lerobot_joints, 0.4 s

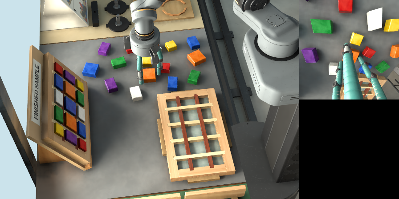R joints 64 -76 38 104 -12 45 34, 495 -62 27, -1 -1 -100, -55 -84 1, 70. Torso joints 762. Base. Camera 590 1051 1351, -5 -60 -80, -99 12 -2
{"j1.pos": 63.5, "j2.pos": -75.8, "j3.pos": 37.9, "j4.pos": 104.0, "j5.pos": -12.0, "j6.pos": 44.8, "j7.pos": 34.3, "grip.pos": 55, "t1.pos": 762.0, "forward.pos": 0.0, "left.pos": 0.0, "turn_left.pos": 0.0}

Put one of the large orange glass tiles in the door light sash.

{"j1.pos": 63.5, "j2.pos": -75.8, "j3.pos": 37.8, "j4.pos": 104.0, "j5.pos": -12.1, "j6.pos": 44.9, "j7.pos": 34.3, "grip.pos": 42, "t1.pos": 762.0, "forward.pos": 0.0, "left.pos": 0.1, "turn_left.pos": 0.0}
